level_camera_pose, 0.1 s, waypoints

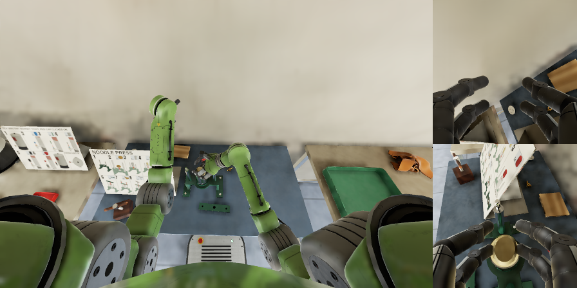R -88 646 312, -68 72 12, 17 0 99, 27, tips 18 -22 147, 18 22 147, -18 22 147, -18 -23 147. L -276 528 559, -34 71 61, 59 67 -45, 43, tips 18 30 147, 18 -29 146, -18 -29 146, -18 30 146. Base. Head 0 54. Camera 888, 0 81 58, 100 0 0
R478662328432572512517500599027t500500500i500500500m500500500r500500500 L431632390466571561559567455043t500500500i500500500m500500500r500500500 B500500500 E500500

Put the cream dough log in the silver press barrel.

R478663328432572511516500599028m500485495r500513496 B500500499
